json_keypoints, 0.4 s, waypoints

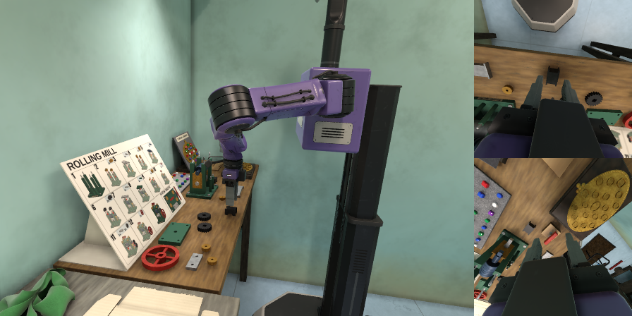R 442 -289 151, 1 0 -100, -62 -78 -1, 50. L 350 100 57, 0 0 -100, 8 100 0, 40. Base. Camera 214 1000 452, 13 -96 -25, -99 -15 4
{"right": {"points": [441.5, -289.3, 271.2, 463.8, -261.6, 151.4, 420.4, -315.9, 151.0]}, "left": {"points": [350.3, 100.4, 177.5, 352.4, 129.6, 57.4, 347.6, 70.2, 57.6]}, "base": [0.0, 0.0, 0.000]}

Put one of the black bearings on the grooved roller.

{"right": {"points": [441.5, -289.3, 271.3, 463.8, -261.6, 151.6, 420.4, -315.9, 151.1]}, "left": {"points": [351.3, 99.0, 151.2, 353.3, 129.2, 31.3, 349.1, 69.9, 31.0]}}
